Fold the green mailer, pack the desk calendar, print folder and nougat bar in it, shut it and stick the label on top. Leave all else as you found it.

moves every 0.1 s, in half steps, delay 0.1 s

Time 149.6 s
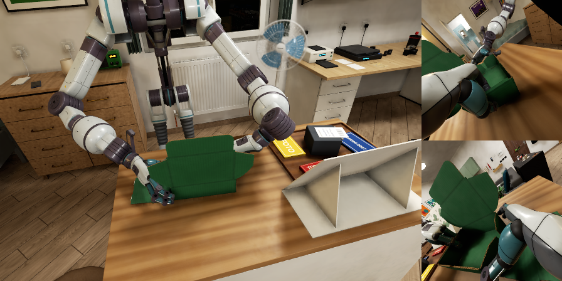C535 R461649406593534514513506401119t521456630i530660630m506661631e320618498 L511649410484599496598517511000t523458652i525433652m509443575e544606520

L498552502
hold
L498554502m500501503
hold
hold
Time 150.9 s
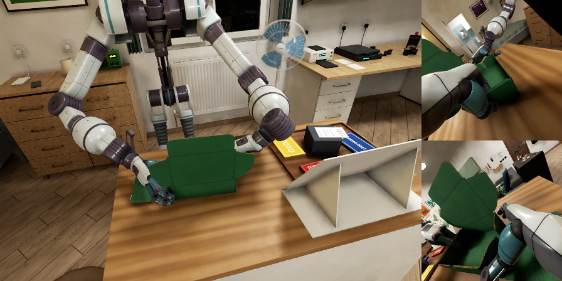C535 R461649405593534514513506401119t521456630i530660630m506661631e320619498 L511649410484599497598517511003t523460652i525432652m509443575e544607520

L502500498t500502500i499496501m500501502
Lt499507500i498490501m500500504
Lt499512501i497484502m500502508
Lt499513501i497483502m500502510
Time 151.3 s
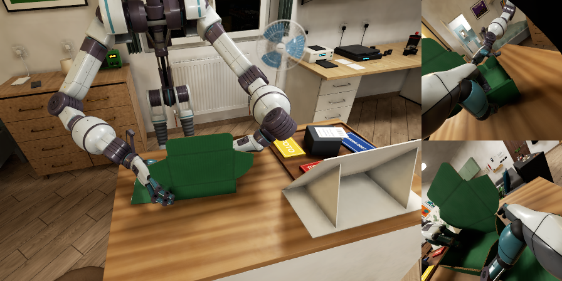C535 R462648404593534514513506401119t521456630i530660630m506661631e320618497 L512648410483598497598517511011t522465652i524424653m509444579e544606520

Lt500512501i498484501m499500507
Lt500511501i499487501m499500504
Lt500507500m500500504
Lm500500505
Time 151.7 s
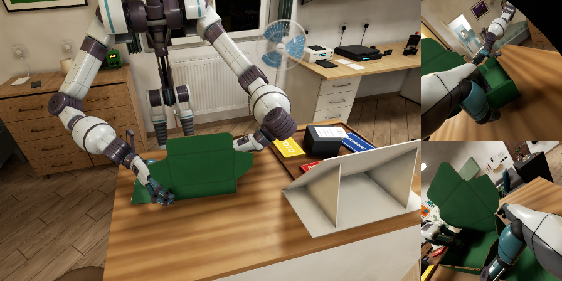C535 R462648405593534514513506401119t521456630i530660630m506661631e320618498 L512648410483598497598518511037t521481653i522403655m508446587e544606520

Lm500500506
R498506500 L498510502m500500507
R484500498 L498500502t500503500i500497500m500499507
R466492495 L498486500t500507500i500493499m500499508
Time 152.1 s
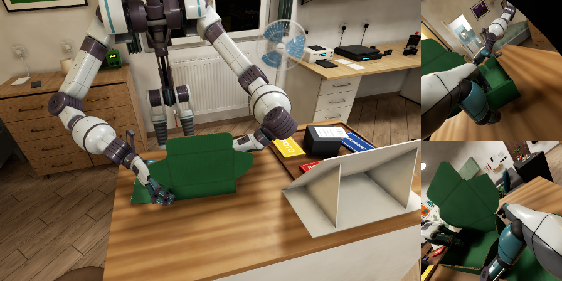C535 R461648405593534514513506401119t521456630i530660630m506661631e320618498 L512647410482598497598518511038t522482653i522402655m509447591e544606520

R442480491 L502464498502498502500t500510500i500491499
R426472489 L504442498504494504500t500511500i500490500m499500500
R424472491496496504500 L498436500504492504500t500509500i500491500m500500496
R432478495490492510500 L484444500506492500500
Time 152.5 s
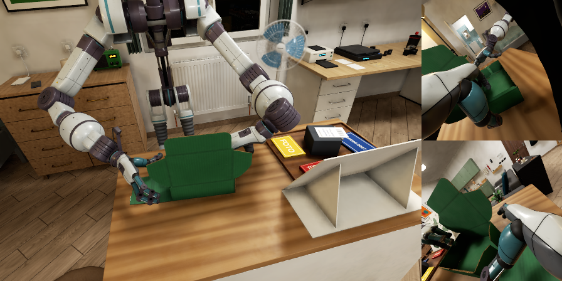C535 R449643402593535514513505401119t521456630i530660630m506661631e311612498 L512637409481598498597519514055t521494653i521391655m508446596e546604519

R444484493482488514500 L462458493506492494500
R454486493476486518500 L440470487504494488500
R458490493474486520500 L420480485504494482500
R458490495474486522500 L414480485504494480500
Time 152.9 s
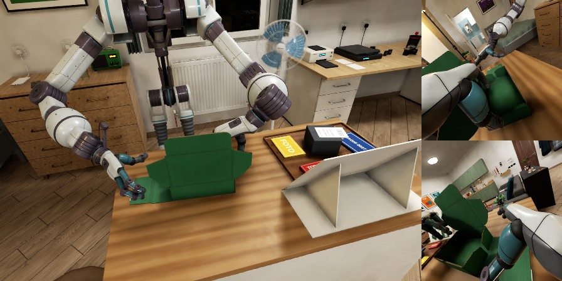C535 R437640401587547515521492403119t521456630i530660630m506661631e304606499 L503629408487599501597513520061t521497653i521387654m509446593e545602517

R456488495474486522500 L430484489502494484500
R458488495474484522500 L454490493502496490500
R462490497476484520500 L478498498
R466490497478486520500 L494500498
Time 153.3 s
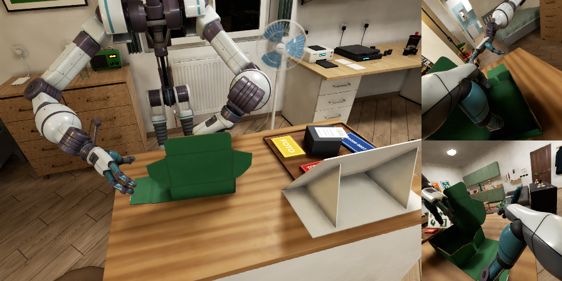C535 R428637400577562513533477408119t521456630i530660630m506661631e299602500 L490625406497600503597502524061t521497653i521387654m509446593e540600512

R472494498482490516500
R480494496488494510500
R488500498494496504500
hold
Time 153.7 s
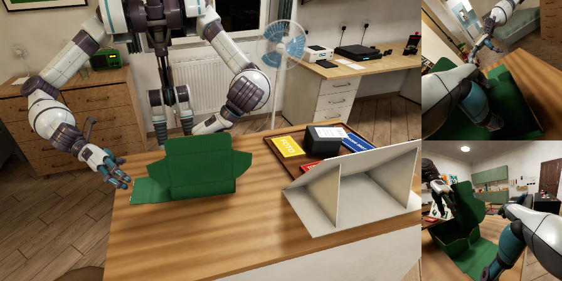C535 R422636399570570509541470414119t521456630i530660630m506661631e296599501 L490625405497600502597502524061t521497653i521387654m509446593e540600511

hold
hold
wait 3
R500504502 L500504502
hold
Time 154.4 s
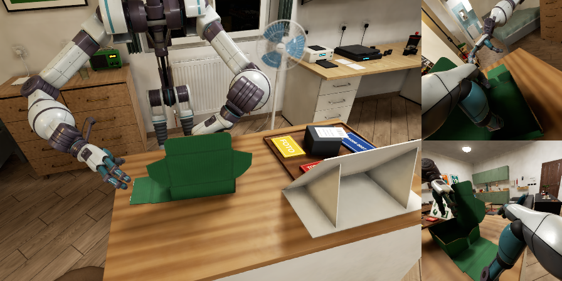C535 R422636399570570510542470414119t521456630i530660630m506661631e296599501 L490625405497600502597503524061t521497653i521387654m509446593e540600511

hold
hold
hold
Rt501502503i499497505m500491504
Rt504510511i496486514m499454509
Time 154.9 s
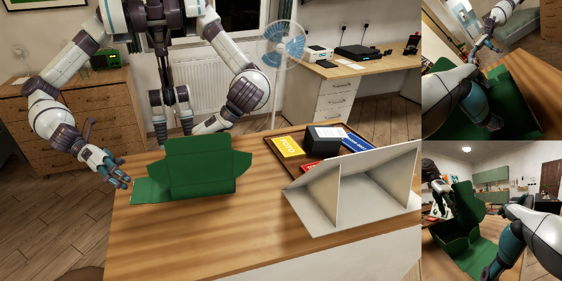C535 R422636399570570510542470414119t521456630i530660630m506661631e296599501 L491625406497600502597503524061t521497653i521387654m509446593e540600511

Rt500521517i494479518m501414490
Rt498524516i494478515m502415465
Rt501519510i496481509m503448459
Rt503511505i498489504
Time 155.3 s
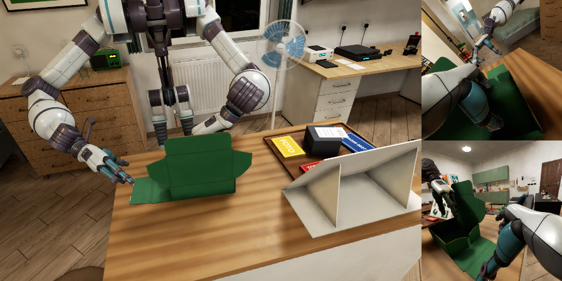C535 R422636399570570510542470414112t522475647i523641648m507574622e296599501 L490626406497600503597503524061t521497653i521387654m509446593e540600511

Rt500505502m501496490
Rt499502501m500498494
Rt498501500
Rt499500500
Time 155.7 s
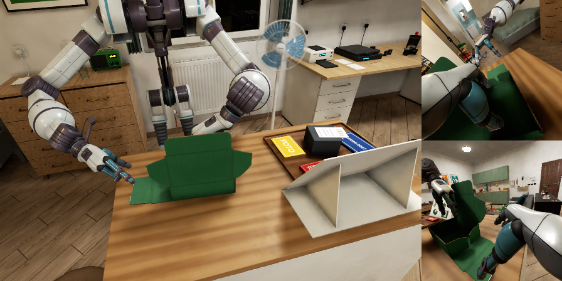C535 R422636399570570510542470414086t522486652i521629652m508555595e296599501 L490626406497600503597503524061t521497653i521387654m509446593e540600511

Rm500499499
hold
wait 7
R500500498498496504500t500503501i500489502 L498514500e504500502
R500500498494490506500t500506501i500485502 L498532500
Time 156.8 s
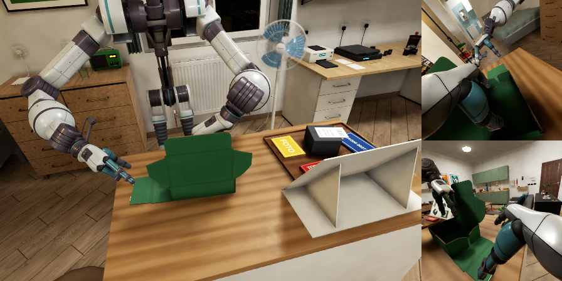C535 R422636399570571510542470414085t521486652i521629652m508554593e296599501 L490626406497600503597503524061t521497653i521387654m509446593e540600511

R500500498490482510500t500509501i500485501 L498558500
R500500498488476514500t500510501i500489501e514496480 L496574500
R500498494486474516500t500510500i500490500 L494584500
R500498494486472516500t500511500i500490495 L494582500
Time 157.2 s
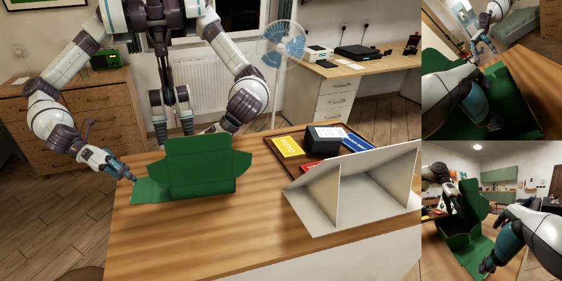C535 R422637399564576513554468422066t522496653i522611654m508554593e298599499 L490636406497600503597503524061t521497653i521387654m509446593e539604513

R500502498486470516500t500511500i501489489 L494572500
R500500496486470516500t500509499i502491485 L496554500
R500498496484470518500t500509494i501496492 L498540500
R502500498484470518500t501511486i501497492 L500532502
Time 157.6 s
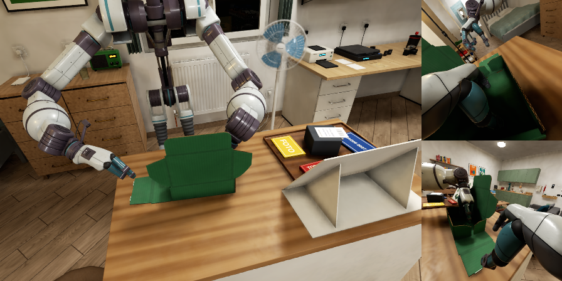C535 R421637398551585516574467441043t522511653i523595641m508554593e304598492 L489652405497600503597503524061t521497653i522387654m509446593e535609515

R500500498486472518500t502511482i501497495 L500518502
R500502498486472516500t501505490
R502502498486470516500t501504493
R502502496486470518500t500501500i500498499m500500499
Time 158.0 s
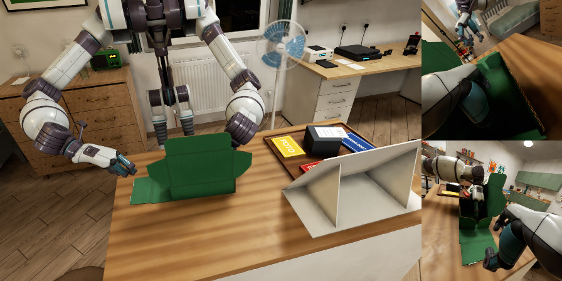C535 R421638398537592514588470462030t524523636i524592635m508554593e309597486 L488654406498600503597501524061t521498653i522387654m509446593e535609515

R502500496486470518500t500500499i500499500m500500499
R502500498486470518500t500499501e518478470
R504498498484472516500t500501498i500501500m500500501
R502498496484472516500i500501500 Lt501499501
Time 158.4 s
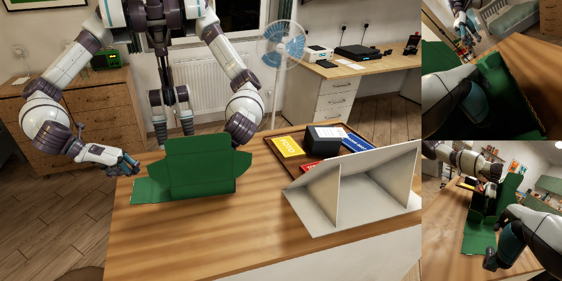C535 R420638398523597510597479485029t524523635i525591635m508554592e313593481 L488654406499600503597501524061t521498653i522387654m509446593e535609515

R502502498486472518500
R504508498488474516500
R514530494490480512500
R522556494494488508500
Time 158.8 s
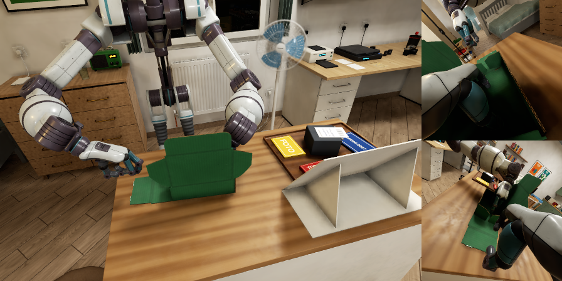C535 R420639398512599503599488504028t524525633i525592635m508554593e316591477 L488654406499600503597500524061t521497654i522387654m509446593e535609515

R522558494498494504500
R518542494
R508522494
R504508498 Lt501500500
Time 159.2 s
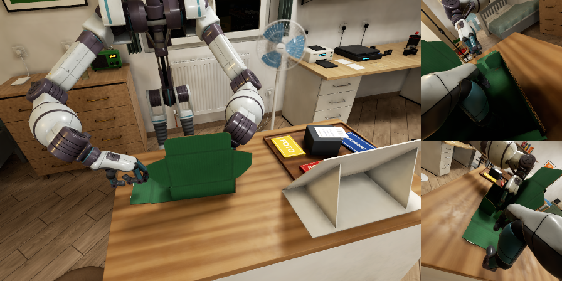C535 R424650397509600501599491510028t524525633i525592635m508554593e322595476 L488654406499600503597500524061t521497654i522387654m509446593e535609515

hold
hold
hold
hold
Lt501500499
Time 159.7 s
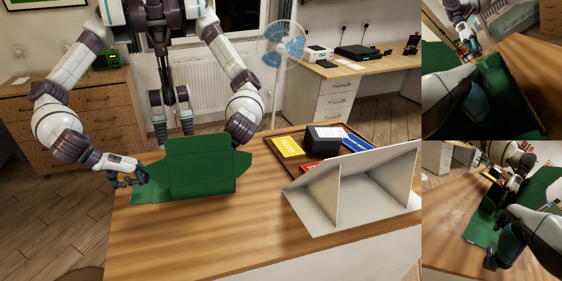C535 R425651397509600501599491510028t524525633i525592635m508554593e323595476 L488654406499600503597501524061t521497654i522387654m509446593e535609515

R502500496
hold
hold
Lt501499501
hold
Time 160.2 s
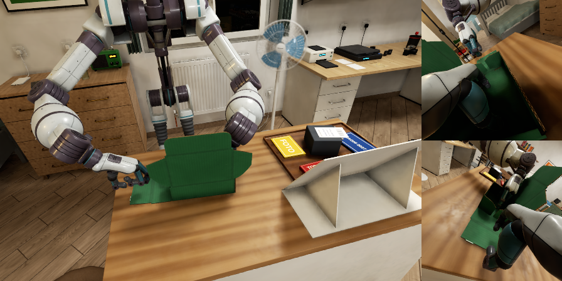C535 R425650396509600501599491510028t524525633i525592635m508554593e323595475 L489654406498600503597501524061t521497653i522387654m509446593e535609515

L502512502
L502518502
L502524502
L504526502
R500502498 L504528502
hold
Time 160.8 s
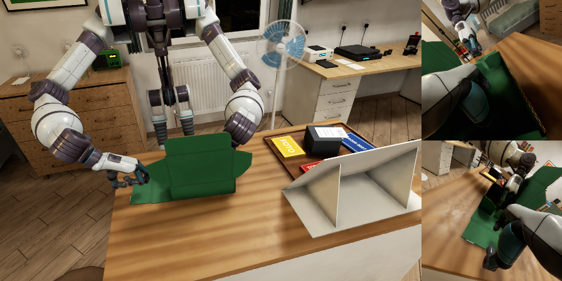C535 R425650397509600501599491510028t524525633i525592635m508554593e323595476 L488654406499600503597500524061t521498653i521387654m509446593e535609515

Lt502499501i500500501
hold
hold
L504528500500498502500
L502528500500498500500t501498500i500501500m500500499
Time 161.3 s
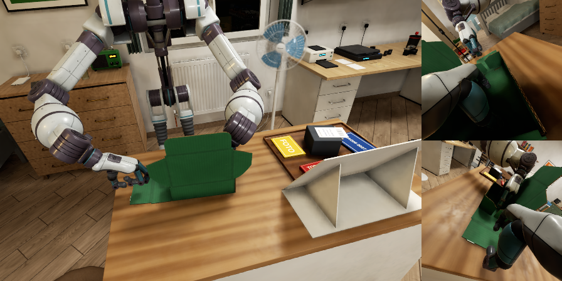C535 R424651397509600501599491510028t524525633i525592635m508554593e323595476 L488654406499600503597500523061t521497654i521387655m509446593e535609515

Lt500493500i500506500m500500497
L502528500502500500500t501488501i501512501m500501496
Lt501487501m500500496
Lt501490501i501509501m500500496
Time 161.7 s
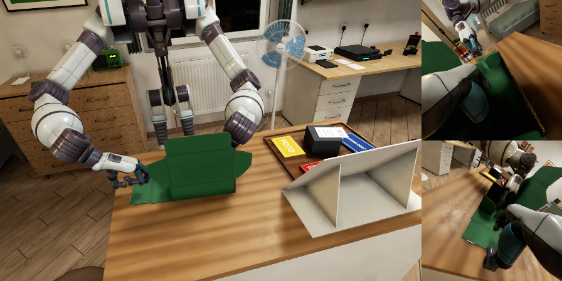C535 R425650397509600501599491510028t524525633i525592635m508554593e323595476 L488654406499600503597500524061t521497653i521387655m509446591e535609515

Lt500492500i500508500m500500496
Lt500491500m500500496
L502530502m500500496
Lt500493501i500507501m500500496
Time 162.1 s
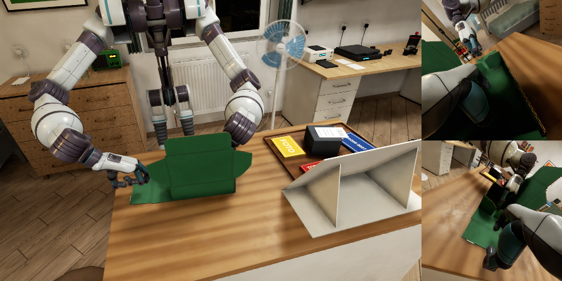C535 R425650397509600501599491510028t524525633i525592635m508554593e323595476 L488654406499600503597500524061t521498653i521387654m509446585e534609514

Lt501494501i501505501
Lt501496501i501504501m500499499
Lt501497500i501503500m500500502
Li500502500m500500504
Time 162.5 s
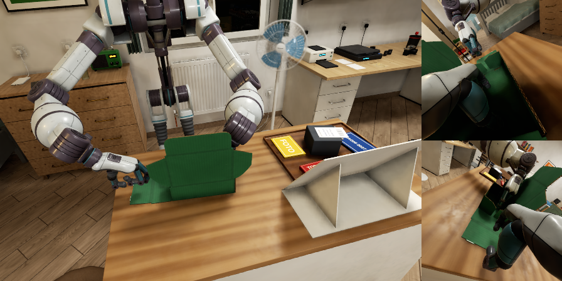C535 R425650397509600501599491510028t524525633i525592635m508554593e323595476 L488654406499600503597500524061t521498653i521387655m509445582e534609515

Lm500500505
R502504496 Lt500498501i500501501m500500504
R504516498 L504530500m500500503
R504530500 Lm500500503
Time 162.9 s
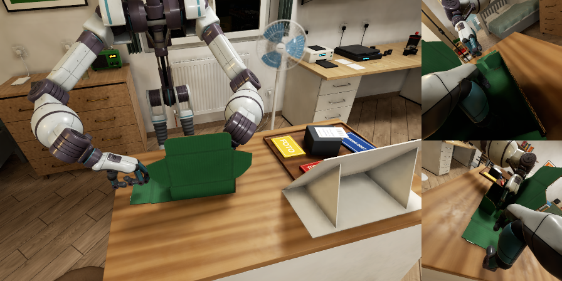C535 R425651397509600501599491510028t524525633i525592635m508554593e323595476 L488654406499600503597500523061t521498653i521387655m509446587e534609515

R506538500e502508504 Lt500497500i500502500
R506536500500502500500 Lt500494500i500506500m500501500
R504522498 Lt501490500i501510500m500500496
Lt501491501i501508501
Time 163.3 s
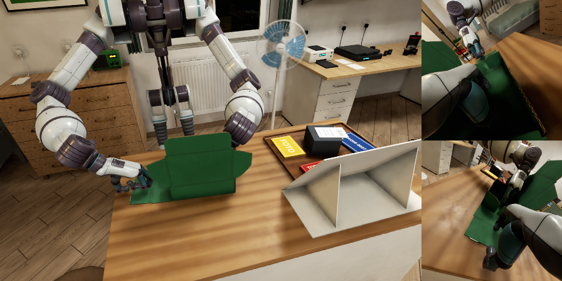C535 R425657398509600501599491509028t524525633i525592635m508554593e324597476 L488654406499600503597500523061t521498653i521387654m509446589e534609514

R502502494 Lt500493501i500506501m500500496
Lt500495501i500505501m500500496
L502532502t500497500i500503500m500500498
Lm500500501
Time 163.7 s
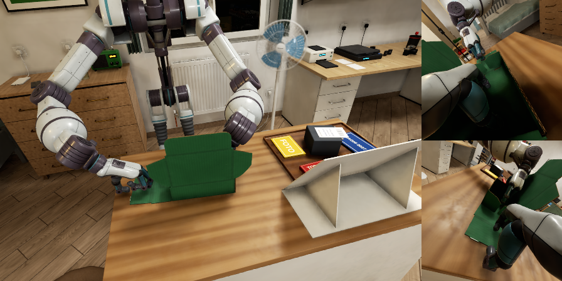C535 R426658398509600501599491509028t524525633i525592635m508554593e324598477 L488654406499600503597500523061t521497653i521387654m509446583e534609514

R502506496 Lt500498500m500500504
R502508496 Li500502501m500500504
R502510496 Lm500500503
Lm500500503
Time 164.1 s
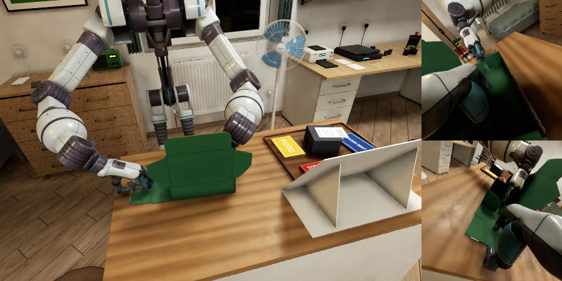C535 R426658398509600501599491509028t524525633i525592635m508554593e324598477 L488654406499600503597500524061t521498653i521387654m509446587e534609515

R500508496 Lt500498500i500501500
Lm500500502
hold
Lm500500501
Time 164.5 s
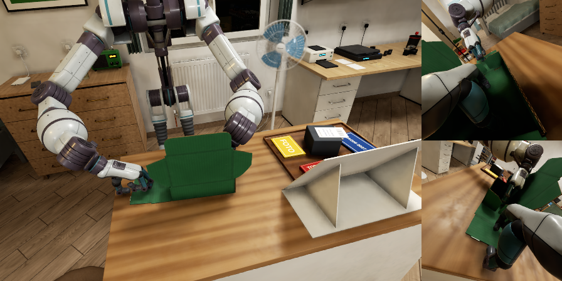C535 R426659398509600501599491509028t524525633i525592635m508554593e324598477 L488654406499600503597500524061t521498653i521387654m509446590e534609515

Lm500500501
R502504496 Lt500499501
Lm500500501
R502508496
hold
R502508496
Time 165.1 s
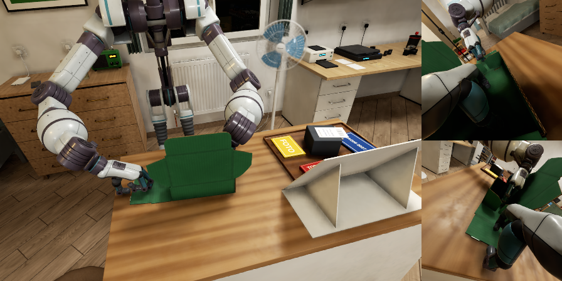C535 R426659398509600501599491509028t524525633i525592635m508554593e324598477 L488654406499600503597500524061t521498653i521387654m509446591e534609515

R502506496
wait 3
R502506496
R502508496
R502510496
